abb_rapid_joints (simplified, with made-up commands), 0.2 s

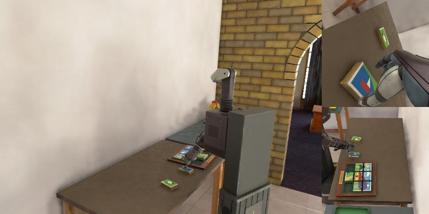R joints 92 40 -142 119 9 -6 23, 371 -59 49, 37 13 -92, -32 95 0, 47, tips 13 -2 104, 12 80 105, 5 36 62, -8 34 55, -18 32 50. Torso joints 687. Base. Camera -778 994 767, 80 -57 -21, -58 -82 3
MoveAbsJ [92.5,40.4,-141.7,118.6,9.3,-6.4,22.8], v10, fine, tool0;
g_MoveTo 47.0;
Set_thumb [12.7,-1.6,104.4];
Set_index [12.4,79.6,105.5];
Set_middle [5.2,36.4,62.4];
Set_ring [-8.4,33.7,55.3];
Set_little [-17.7,32.4,49.5];
Set_torso [686.5];
Set_base [0.0,0.0,0.0];

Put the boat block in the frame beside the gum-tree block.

MoveAbsJ [90.3,39.6,-140.6,116.2,8.9,-5.8,22.6], v60, fine, tool0;
Set_thumb [12.6,-1.5,104.4];
Set_index [12.5,79.8,105.5];
Set_middle [5.2,36.5,62.0];
Set_ring [-8.4,33.6,55.3];
Set_little [-17.4,32.4,49.5];
Set_base [0.1,-0.1,0.0];
